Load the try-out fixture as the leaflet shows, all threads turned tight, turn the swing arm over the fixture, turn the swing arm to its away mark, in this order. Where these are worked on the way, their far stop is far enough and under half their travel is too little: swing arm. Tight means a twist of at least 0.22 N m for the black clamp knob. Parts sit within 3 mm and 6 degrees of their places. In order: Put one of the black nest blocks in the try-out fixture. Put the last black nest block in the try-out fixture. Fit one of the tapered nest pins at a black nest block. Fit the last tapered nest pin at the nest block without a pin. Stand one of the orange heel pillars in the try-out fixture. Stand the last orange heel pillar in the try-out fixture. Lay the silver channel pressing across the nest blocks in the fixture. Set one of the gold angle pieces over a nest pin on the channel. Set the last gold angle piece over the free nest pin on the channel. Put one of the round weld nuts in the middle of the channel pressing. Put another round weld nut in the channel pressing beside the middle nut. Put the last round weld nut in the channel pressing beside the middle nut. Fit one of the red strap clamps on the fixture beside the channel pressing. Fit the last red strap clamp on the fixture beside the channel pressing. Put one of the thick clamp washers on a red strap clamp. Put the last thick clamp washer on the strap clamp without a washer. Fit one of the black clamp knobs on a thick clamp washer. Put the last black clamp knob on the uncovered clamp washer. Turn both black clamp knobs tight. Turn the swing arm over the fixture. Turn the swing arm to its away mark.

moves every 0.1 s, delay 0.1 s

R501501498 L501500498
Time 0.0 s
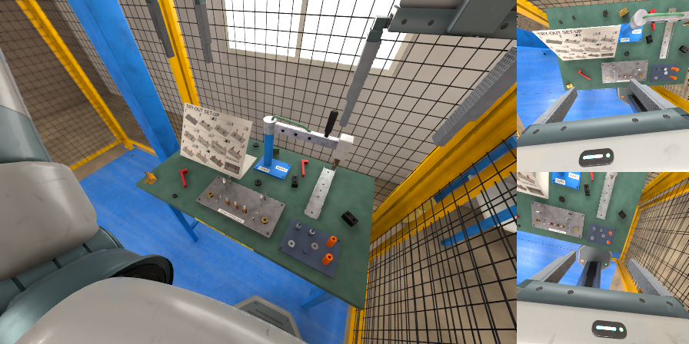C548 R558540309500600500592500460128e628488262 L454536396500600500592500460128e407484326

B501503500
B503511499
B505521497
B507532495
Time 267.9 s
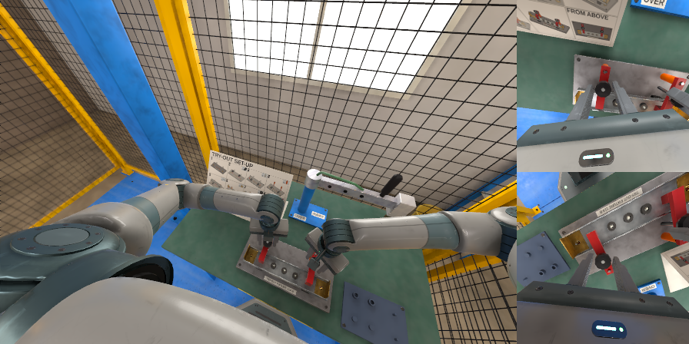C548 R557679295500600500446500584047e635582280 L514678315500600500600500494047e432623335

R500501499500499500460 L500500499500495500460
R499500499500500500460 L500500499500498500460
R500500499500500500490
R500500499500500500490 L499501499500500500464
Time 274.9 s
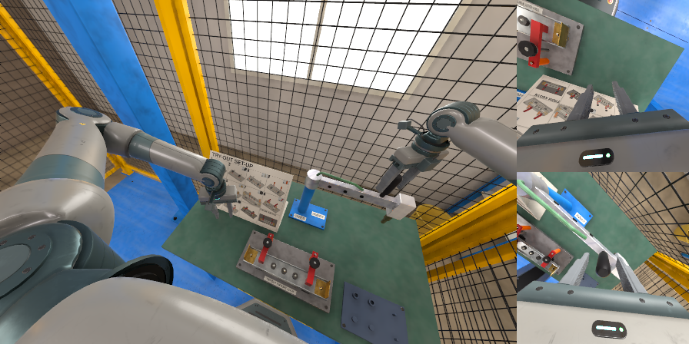C548 R619621340500600500598500518066e652567262 L468666339500600499400500492046e392564344

hold
hold
hold
R500501499500500500460
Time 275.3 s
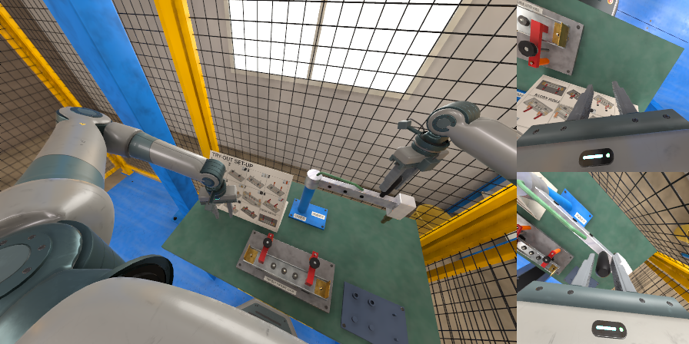C548 R619621340500600500598500518040e652567262 L468666339500600499400500492046e392564344

hold
hold
R499501496500501500500
R497501493500502500500
R494501486500506500500
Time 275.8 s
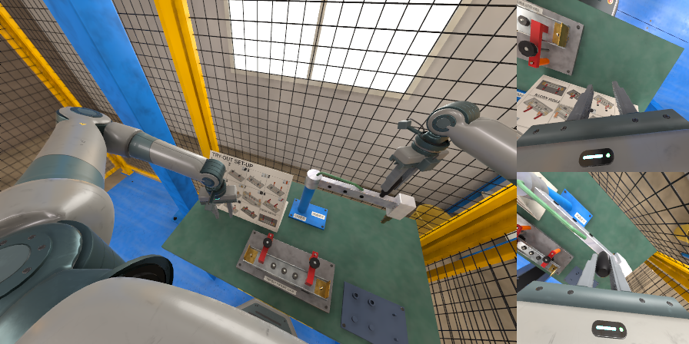C548 R619621340500600500598500518027e652567262 L468666339500600499400500492046e392564344

R489501478500510500500
R483501469500515500500
R476501461500520500500
R471501457500522500500
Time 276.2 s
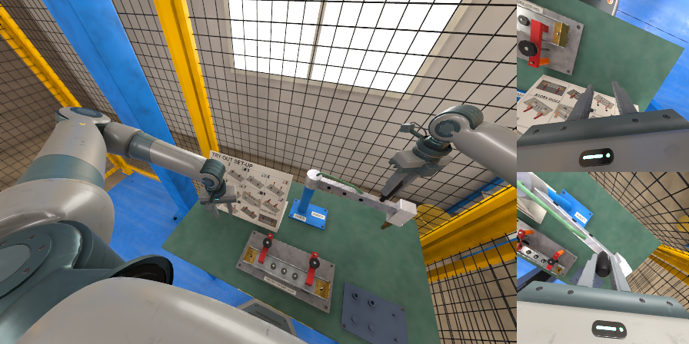C548 R615621332500600501600500503027e654568257 L468666339500600499400500492046e391564344

R467501457499523500500
R464501459499523500500
R461501462499523501500e502499497
R458501464499523501500e501490502
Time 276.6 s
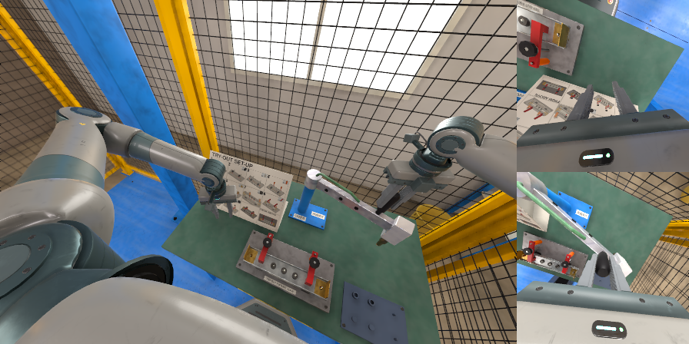C548 R604621320501600501597500476027e656570254 L468666339500600500400500492046e391564345

R456501466499523501500e498489507
R453501469499523501500e495492513
R452501473499523501500e490500519
R450501476500523501500e487503524
